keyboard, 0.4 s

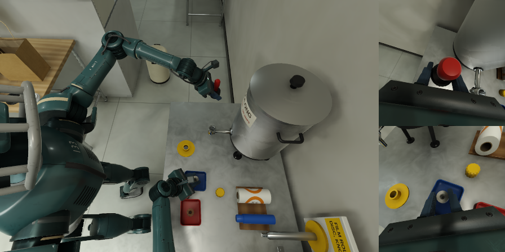R 33 786 171, 61 71 36, 51 0 -86, 29. L 135 630 521, 68 74 4, 7 -1 -100, 43. Base. Camera 839, 1 87 48, 100 -1 0

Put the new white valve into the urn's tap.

R> a11 r33 s6 q1 x5 L> x10
